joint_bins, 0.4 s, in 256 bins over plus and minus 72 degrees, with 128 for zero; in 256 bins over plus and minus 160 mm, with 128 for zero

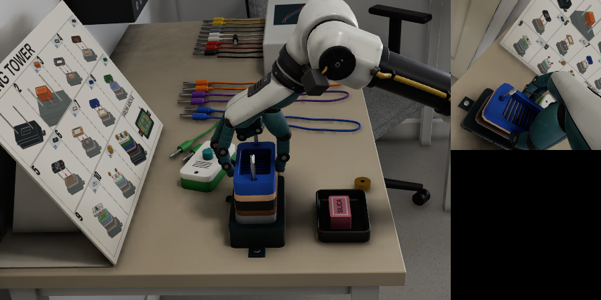R joints 26 6 90 1 -80 5, 571 -290 950, -1 -3 -100, 99 -12 0, 53, tips 15 13 124, 24 81 125, 7 81 125, -10 43 56, -22 42 51. Torso joints 424. Base. Camera 599 524 1441, 1 -87 -50, -100 3 -8

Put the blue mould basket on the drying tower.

128 128 128 128 128 128 154 127 109 131 129 139 129 128 139 130 128 128 128 128 128 128 128 128 128 128
